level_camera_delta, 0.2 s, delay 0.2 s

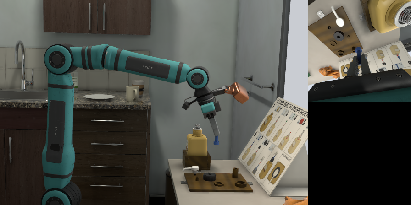R 252 375 1690, 35 93 -5, 14 1 99, 10. Camera 549, 0 16 99, 100 -3 0

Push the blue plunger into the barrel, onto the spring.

R450434584501486501490
